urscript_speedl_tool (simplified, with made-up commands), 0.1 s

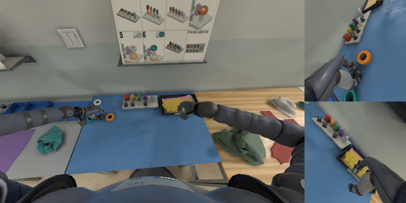R 188 549 328, 0 100 0, -28 0 96, 39, tips 15 20 125, 24 74 126, 6 74 126, -10 40 66, -21 39 59. L -376 638 357, -6 100 4, -61 0 -79, 9, tips 15 -33 124, 23 -56 126, 5 -59 125, -10 -41 57, -22 -41 52. Base. Head 0 52. Camera 657, 0 79 62, 100 0 0

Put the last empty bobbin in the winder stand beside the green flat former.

right: speedl(in_tool([0.000, 0.000, 0.000, 0.00, 0.00, 0.00]), a=5)
right: rq_move(150)
right: set_thumb([0.000, 0.000, 0.000])
right: set_index([0.000, 0.000, 0.000])
right: set_middle([0.000, 0.000, 0.000])
right: set_ring([0.000, 0.000, 0.000])
right: set_little([0.000, 0.000, 0.000])
left: speedl(in_tool([0.005, -0.016, -0.096, 0.00, 0.00, 0.00]), a=5)
left: rq_move(255)
left: set_thumb([0.000, 0.000, 0.000])
left: set_index([0.000, 0.000, 0.000])
left: set_middle([0.000, 0.000, 0.000])
left: set_ring([-0.004, -0.007, -0.009])
left: set_little([0.000, 0.000, 0.000])
set_base([0.000, 0.000, 0.00])
set_head([0.00, 0.00])
